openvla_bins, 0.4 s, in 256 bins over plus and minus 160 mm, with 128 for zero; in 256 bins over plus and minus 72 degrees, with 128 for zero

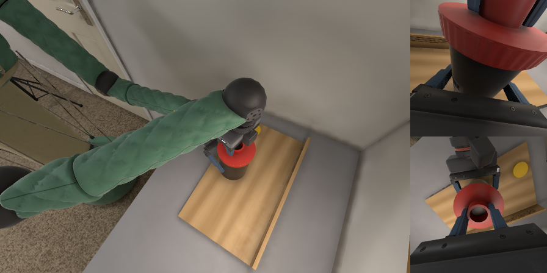R 92 26 572, 7 48 88, 72 -63 29, 45. L 98 78 673, 62 79 -4, -77 59 -27, 103. Camera 719, -6 -48 -88

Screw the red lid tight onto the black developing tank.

128 130 133 128 128 128 82 128 128 128 128 128 128 217
